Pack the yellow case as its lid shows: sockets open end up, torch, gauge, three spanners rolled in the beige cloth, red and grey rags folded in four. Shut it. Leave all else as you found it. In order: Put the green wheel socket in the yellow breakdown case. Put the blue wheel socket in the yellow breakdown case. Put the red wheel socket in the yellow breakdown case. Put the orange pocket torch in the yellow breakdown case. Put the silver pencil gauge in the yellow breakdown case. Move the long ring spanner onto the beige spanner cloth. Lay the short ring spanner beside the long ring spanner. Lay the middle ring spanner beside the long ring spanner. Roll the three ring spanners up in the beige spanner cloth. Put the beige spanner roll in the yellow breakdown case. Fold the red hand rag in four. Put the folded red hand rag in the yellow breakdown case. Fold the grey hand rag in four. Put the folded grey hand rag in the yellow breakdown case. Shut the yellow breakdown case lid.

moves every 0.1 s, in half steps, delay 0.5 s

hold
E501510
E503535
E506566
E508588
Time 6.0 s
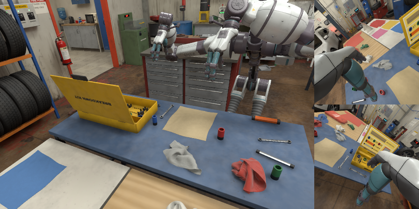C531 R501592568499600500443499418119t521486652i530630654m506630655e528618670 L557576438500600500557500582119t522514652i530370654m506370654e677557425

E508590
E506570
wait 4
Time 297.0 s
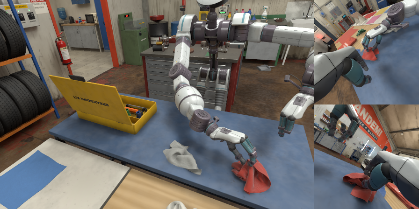C531 R580653382541576450548435441019t522539654i530578655m506579655e530615533 L626636403500600500576500565009t521462653i523421655m509445593e726569501

Rt500506500i500495500m500494500
Rt500506500i500494500m500494500
Rt500507499i500493499m500494499
Rt500507499i500492499m500494500
Rt501508498i500494498m500498499
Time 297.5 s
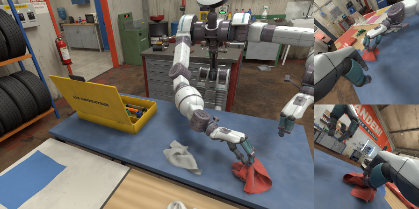C531 R580653382541576450548435441006t521546654i530571655m506572655e530615533 L626636403500600500576500565009t521462653i523421655m509445593e726569501

Rt501515495i499489496m500496498
Rt502524492i499484494m500494497
Rt502526491i499484494m500494497
Ri499485494
R498496501m501496498
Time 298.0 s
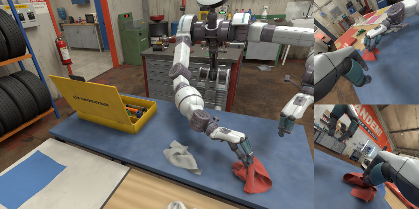C531 R580653382541576450548435441000t521548655i530568656m506564655e530615533 L626636403500600500576500565009t521462653i523421655m509445593e726569501

R497490502
R496480505e470490503
R495474506e460482503
R492468509e455478503
R493468510e457480502
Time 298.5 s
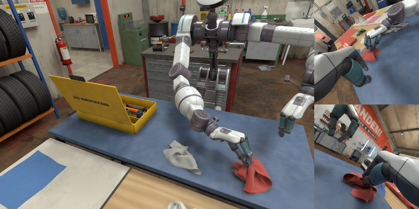C531 R580653382541576450548435441000t521548655i531565655m505560653e530615533 L626636403500600500576500565009t521462653i523421655m509445593e726569501

R492466509
R493468508
R493470508
R493470508
R494476505
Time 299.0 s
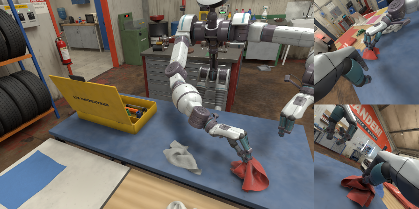C531 R579648383541576450548436441000t521548655i531565655m506560653e522613533 L626636403500600500576500565009t521462653i523421655m509445593e726569501

R498486504
R500496503
hold
hold
hold
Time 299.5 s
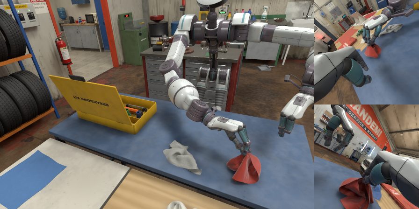C531 R577640385541576450548435441000t521548655i531565655m506560653e514609535 L626636403500600500576500565009t521462653i523421655m509445593e726569501

hold
hold
hold
hold
hold
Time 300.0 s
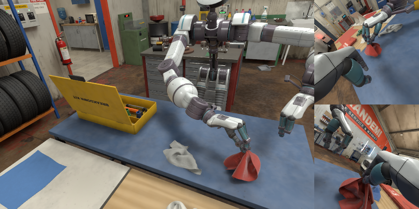C531 R577638386541576450548435441000t521548655i531565655m506560653e512608535 L626636403500600500576500565009t521462653i523421655m509445593e726569501

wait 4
Re506508501
Re511518502
Re515524504
Re515524504
R500496500e511518504
R499488506501502502500e494506505
R498472511501504502500e469490508
R496456521504508502500
R492446526504510502500
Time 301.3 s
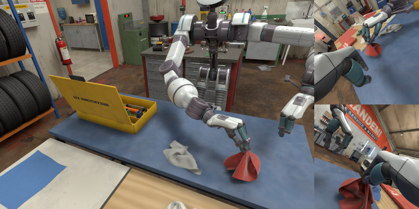C531 R577638386541576450548435441000t521548655i531565655m506560653e514611535 L626636403500600500576500565009t521462653i523421655m509445593e726569501

R491436532505510504500
R492438533505508504500
R492434533505508504500e436422511
R492438533507510502500e447430512
R491436534507512502500
